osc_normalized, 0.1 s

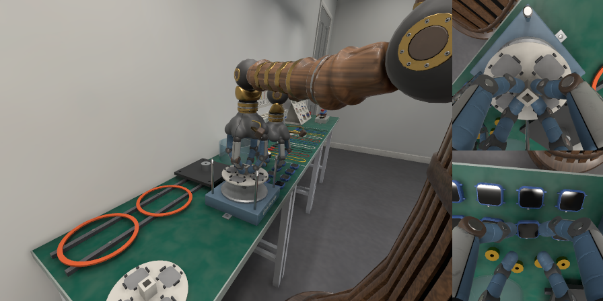R 429 -233 861, 0 0 -100, 65 76 0, 53, tips 0 -36 179, 37 0 179, 0 36 179, -36 0 179. L 434 3 928, 0 0 -100, -1 100 0, 19, tips 0 20 178, 20 0 178, 0 -18 178, -18 0 177. Camera 155 545 1205, 51 -79 -34, -84 -55 1

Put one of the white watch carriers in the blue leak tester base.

[0.000, 0.000, 0.000, 0.000, 0.000, 0.000, 0.45, 0.000, 0.000, 0.000, 0.000, 0.000, 0.000, 0.000, 0.000, 0.000, 0.000, 0.000, 0.000, 0.000, -0.006, -0.066, 0.000, 0.000, 0.000, 0.96, 0.000, 0.000, 0.000, 0.000, 0.000, 0.000, 0.000, 0.000, 0.000, 0.000, 0.000, 0.000]
